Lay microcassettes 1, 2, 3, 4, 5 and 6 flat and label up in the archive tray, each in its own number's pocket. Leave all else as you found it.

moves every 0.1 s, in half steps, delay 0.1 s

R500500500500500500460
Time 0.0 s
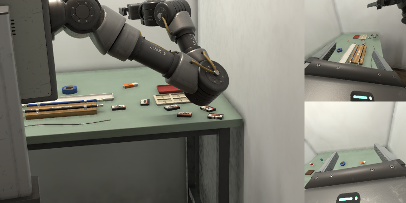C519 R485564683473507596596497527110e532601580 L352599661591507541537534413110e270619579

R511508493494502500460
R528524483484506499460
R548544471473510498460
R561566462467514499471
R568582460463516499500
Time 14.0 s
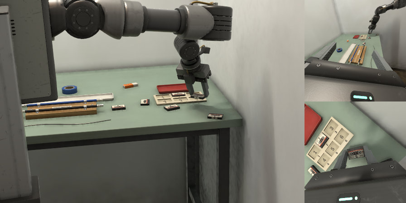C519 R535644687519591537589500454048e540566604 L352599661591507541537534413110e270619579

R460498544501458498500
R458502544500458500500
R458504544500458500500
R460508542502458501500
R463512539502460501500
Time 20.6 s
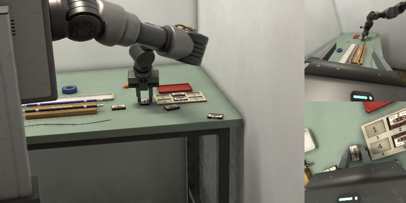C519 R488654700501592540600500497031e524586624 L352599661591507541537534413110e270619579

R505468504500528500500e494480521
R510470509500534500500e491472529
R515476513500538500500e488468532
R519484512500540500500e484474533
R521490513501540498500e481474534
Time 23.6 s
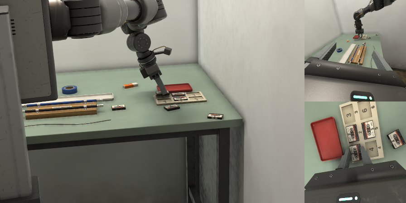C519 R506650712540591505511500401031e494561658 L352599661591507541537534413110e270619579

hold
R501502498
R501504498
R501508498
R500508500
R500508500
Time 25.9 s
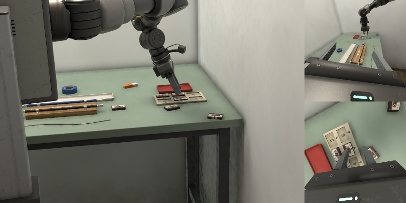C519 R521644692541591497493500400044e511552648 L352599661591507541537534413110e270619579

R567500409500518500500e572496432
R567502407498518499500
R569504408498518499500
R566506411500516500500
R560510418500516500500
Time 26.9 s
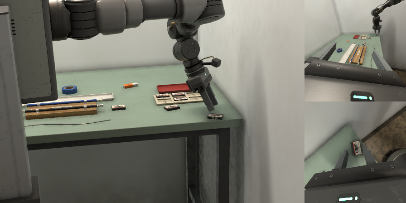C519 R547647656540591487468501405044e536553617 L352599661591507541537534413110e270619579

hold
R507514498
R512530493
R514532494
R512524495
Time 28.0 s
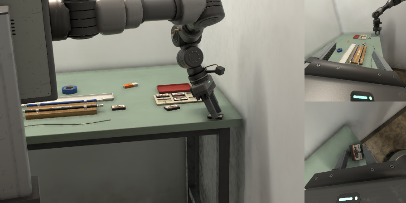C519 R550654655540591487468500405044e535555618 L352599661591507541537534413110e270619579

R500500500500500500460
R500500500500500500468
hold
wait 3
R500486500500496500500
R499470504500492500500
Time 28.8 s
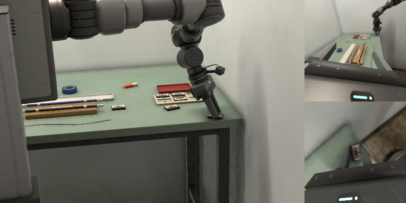C519 R550654655540591487468500405031e536555618 L352599661591507541537534413110e270619579

R493462523500488500500
R488464547500486500500
R482470574498484499500
R478478594498482499500e460486570
R476486603500482500500
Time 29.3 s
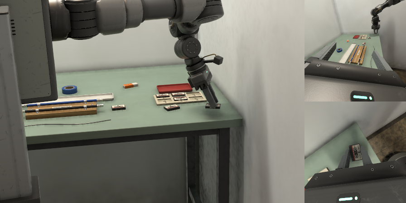C519 R547646666541591491479500402031e532552625 L352599661591507541537534413110e270619579

R476490603502482499500
R475496599501484498500
R474498601500482500500
R475502599500482500500
R475504599502482501500
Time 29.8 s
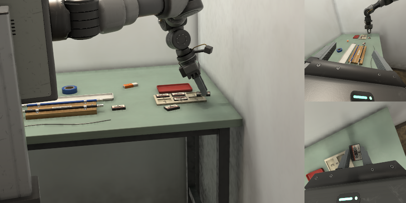C519 R541644692542591497495499400031e516553643 L352599661591507541537534413110e270619579

R476508595502484499500
R478510589502484499500
R483514570501484498500
R487516550500486500500
R494516527
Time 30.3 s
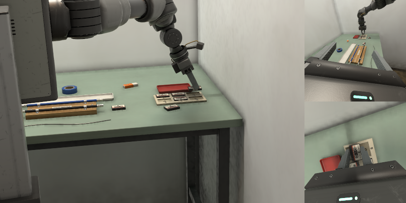C519 R536647712542591503508500400031e500559655 L352599661591507541537534413110e270619579

R499514510
R502512501
R501508498
hold
R500502500
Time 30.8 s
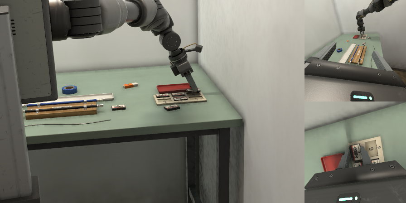C519 R536650715542591504511500401031e494563658 L352599661591507541537534413110e270619579

R500502500
hold
hold
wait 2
R501502498
R501504498
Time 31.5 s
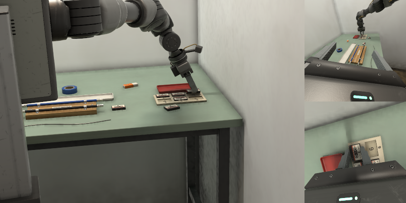C519 R536651716542591504511500401031e494564658 L352599661591507541537534413110e270619579

R500508500
R500508500
R500506500
R500504500501500498510
R500502500501500498506
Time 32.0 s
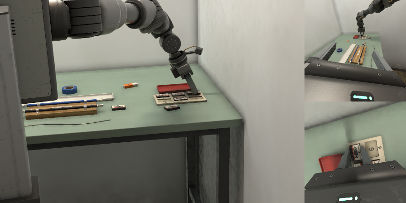C519 R536652715542591504511500401031e493565658 L352599661591507541537534413110e270619579

hold
hold
hold
hold
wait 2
R500486500499496502500
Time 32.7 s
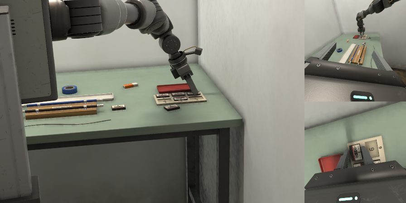C519 R536653715542590505511500401037e493565658 L352599661591507541537534413110e270619579

R497474497499492502500
R485468479500488500500e563440471
R471470456500484500507e585438454
R456476431499482502500e592448442
R443480418499482502500e583464439
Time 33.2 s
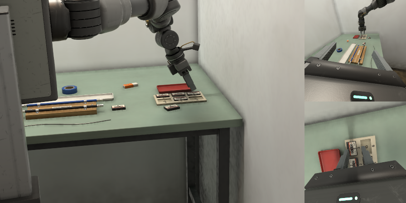C519 R530646708541591509522500402044e509553649 L352599661591507541537534413110e270619579

R439490411499482502500e565476444
R437498410499482502500
R440508413499484502500
R444510421498484501500
R456514437498486501500
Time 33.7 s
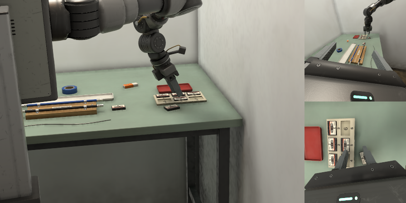C519 R515645686538591516537501407044e522550637 L352599661591507541537534413110e270619579

R469514455498488501500
R484510476499492502500
hold
hold
hold
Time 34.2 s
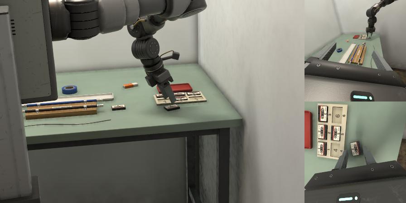C519 R511647680537591518542501409044e524551635 L352599661591507541537534413110e270619579

R506516502
R509530505
R513532506
R511524505
R506514502500500500500
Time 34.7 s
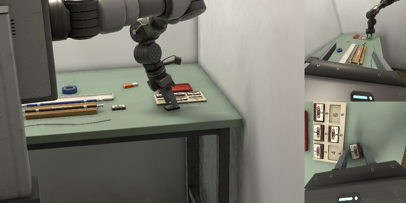C519 R513653681537591517542500409044e523554636 L352599661591507541537534413110e270619579

R502506499
R500502500
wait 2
R498500499500500500460
R498500499500500500460
R498498499500500500460
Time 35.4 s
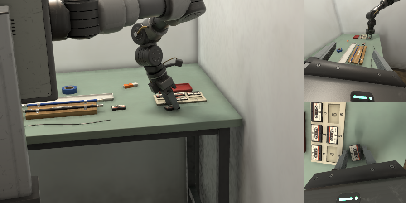C519 R513654681537591517542500409044e523554636 L352599661591507541537534413110e270619579

R500498500500500500460
R500500500500500500490
R500500500500500500490
R500500500500500500490
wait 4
R501486498500508500500
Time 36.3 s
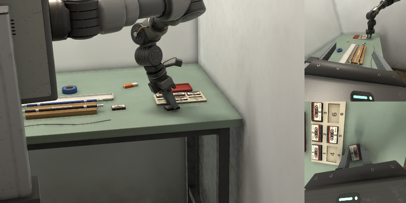C519 R513654681537591517542500409031e523554636 L352599661591507541537534413110e270619579

R499474504500518500500
R486468540500528500500e458482544
R475472576498536499500
R469482591499536498500
R472496579501530498500
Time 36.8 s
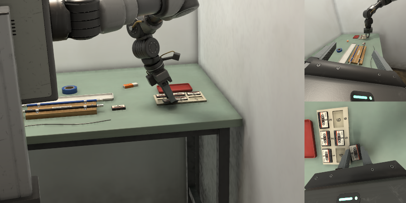C519 R510648691539592509522500402031e511552648 L352599661591507541537534414110e270619579

R484506547
R495510517502506501500
R500510500
R501508498
hold
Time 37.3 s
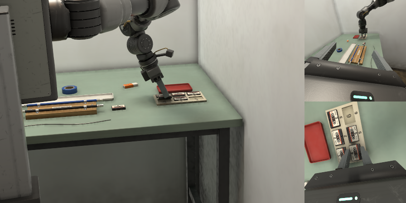C519 R508650700540591505511500401031e504554653 L352599661591507541537534413110e270619579

hold
R500500500
hold
hold
hold
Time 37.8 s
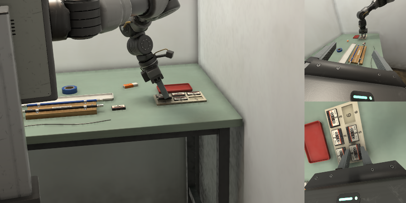C519 R508650700540591505512500401031e504554653 L352599661591507541537534413110e270619579

R498500499
hold
R500500500
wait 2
R499502498
R499506498
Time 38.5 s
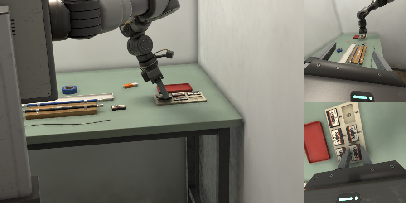C519 R507650700540591505512500401031e504554653 L352599661591507541537534413110e270619579

R499508498
R500510500
R500508500
R500504500500500500510
R500502500500500500506
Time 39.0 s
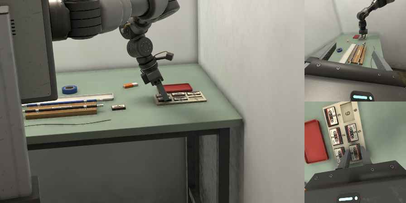C519 R507652699540591505512500401031e504555653 L352599661591507541537534413110e270619579

hold
hold
hold
hold
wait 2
R500486500
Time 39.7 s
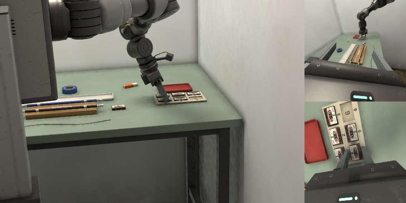C519 R507653699540591505512500401037e504556653 L352599661591507541537534413110e270619579

R496474499
R473466492500498500500
R445468482500498500507e486474511
R415474477500496500500e467466521 Le501498498
R396482469e447466530
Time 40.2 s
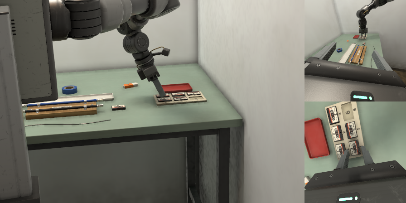C519 R502647698540591505512500401037e504552653 L352599661591507541537534413110e270619578

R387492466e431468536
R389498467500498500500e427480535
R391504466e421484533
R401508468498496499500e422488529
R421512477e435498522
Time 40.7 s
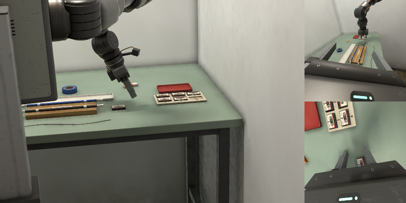C519 R472645689540591507515501401044e483544663 L352599661591507541537534413110e270619579

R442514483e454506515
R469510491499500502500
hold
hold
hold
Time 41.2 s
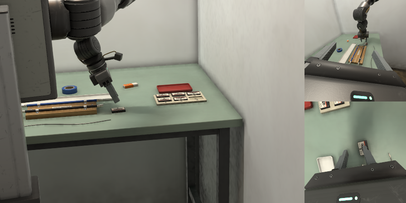C519 R462647686540591507516500401044e477545665 L352599661591507541537534413110e270619578

hold
hold
R503504463499498502500
R506508431499496502500
R510516432499496502500
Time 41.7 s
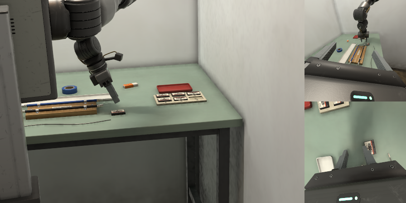C519 R462648682539592507517500401044e480546664 L352599661591507541537534413110e270619578

R513524458
R511526483
R509524497
R506514502
R504508499
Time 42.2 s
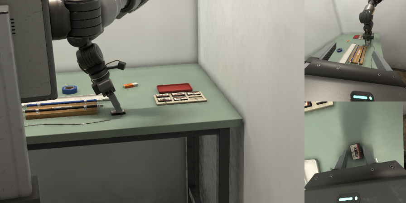C519 R465653675539592507519500402044e482550664 L352599661591507541537534413110e270619578

hold
hold
hold
R500500500500500500460
R500500500500500500460
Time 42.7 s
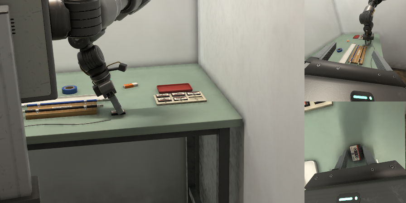C519 R465654674539592507518500402044e482550664 L352599661591507541537534413110e270619578

R500498500500500500460
hold
hold
R500500500500500500460
hold
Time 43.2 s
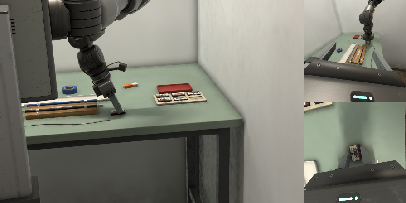C519 R465654674539592507518500402031e482550664 L352599661591507541537534413110e270619578

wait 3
R500486500
R504472501
R524464509500502500500e524468490
R549464519
R577472529500504500500
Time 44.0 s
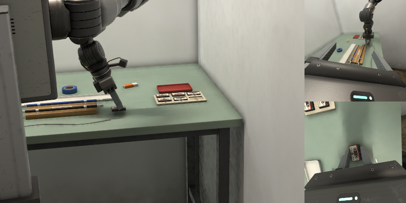C519 R468648676539592507518500402031e487545662 L352599661591507541537534413110e270619578

R594480536
R603488541
R602492543500502500500e560494466
R604496543e554494466
R601498540502502499500
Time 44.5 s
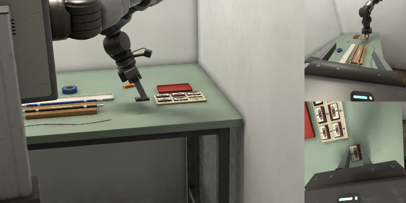C519 R492644685538592505515499401031e504543653 L352599661591507541537534413110e270619578

R601498540502504499500
R603500541e537520475
R602502543500502500500e532528478
R603504541500502500500e524530484
R598506542e513530491
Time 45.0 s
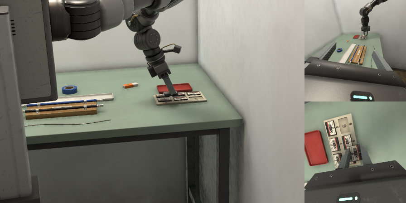C519 R516644695539592505513500401031e511546647 L352599661591507541537534413110e270619579

R591510538502502499500e502534501
R572514530e496530505
R548514521501502498500e489526507
R524516511e490522505
R505514504e496516501
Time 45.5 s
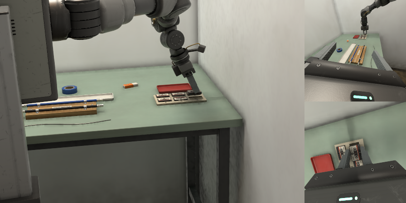C519 R537647703539592504511500401031e512553647 L352599661591507541537534413110e270619579

R498512501e498512499
R498508499
R500506500
hold
hold
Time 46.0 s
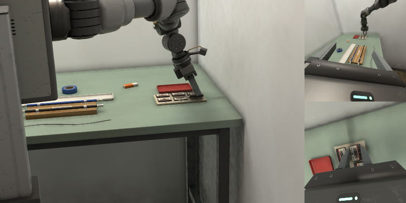C519 R538650703539592504511500401031e511556647 L352599661591507541537534413110e270619579

hold
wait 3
R500502500
R500506500
R500508500
R500508500
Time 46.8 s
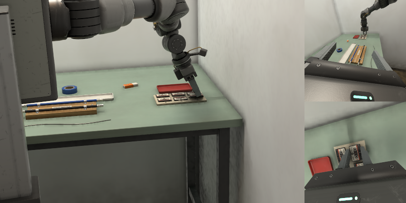C519 R538651703539592504511500401031e511557648 L352599661591507541537534413110e270619579

R500508500
R498506499500500500510
R498502499500500500506
hold
hold
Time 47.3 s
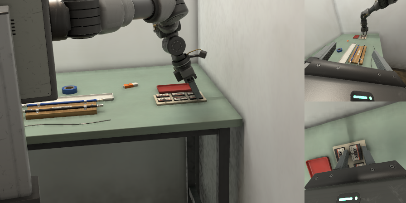C519 R537652703539592504511500401039e510558648 L352599661591507541537534413110e270619579

hold
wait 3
R501486498
R501468498
R493440488
R485420475500500500540
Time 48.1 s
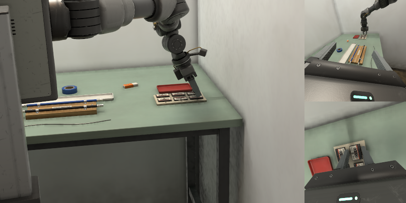C519 R537648703539592504511500401037e513554646 L352599661591507541537534413110e270619579

R473408457502500501540
R467408444500500500540e545444453
R463422437500500500540e538450457
R461438436498502499540e525446466
R466460446498502499540e516454474
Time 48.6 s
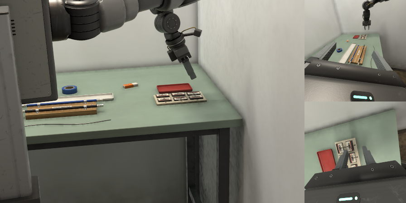C519 R530627691539592506512501401057e523541635 L352599661591507541537534413110e270619579

R476476462498502501540e506464485
R488492478498502501531
hold
hold
R500500500
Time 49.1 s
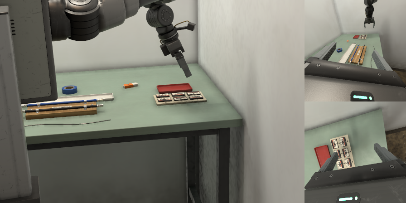C519 R525623684539592504511500401110e524536633 L352599661591507541537534413110e270619579

hold
hold
hold
hold
hold
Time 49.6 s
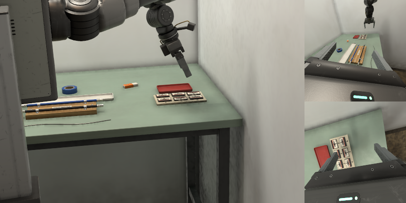C519 R525623684539592504511500401110e524536633 L352599661591507541537534413110e270619579

hold
hold
hold
hold
hold
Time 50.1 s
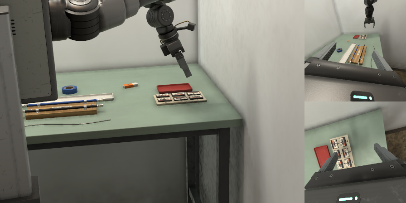C519 R525623684539592504511500401110e524536633 L352599661591507541537534413110e270619579

done
